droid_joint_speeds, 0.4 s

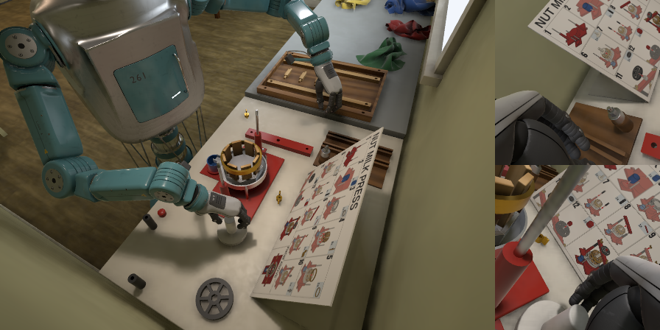R joints 48 20 -42 85 43 -67 -4, 566 -90 846, 0 0 -100, 74 67 0, 41, tips 15 19 124, 21 75 126, 4 75 125. L joints 51 70 -48 107 61 -58 26, 518 362 934, 0 0 -100, -98 17 0, 12, tips 15 -34 125, 21 -60 125, 4 -61 126. Torso joints 302. Base. Camera 862 -243 1482, -49 39 -78, 68 73 -6

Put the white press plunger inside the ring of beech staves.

[-0.02, 0.00, -0.01, -0.03, -0.01, 0.04, -0.02, 0.61, 0.000, 0.008, 0.000, 0.000, -0.009, 0.000, 0.000, -0.008, 0.000, 0.00, 0.00, 0.00, 0.00, 0.00, 0.00, 0.00, 0.87, 0.000, 0.000, 0.000, 0.000, 0.000, 0.000, 0.000, 0.000, 0.000, 0.000, 0.000, 0.000, 0.000]
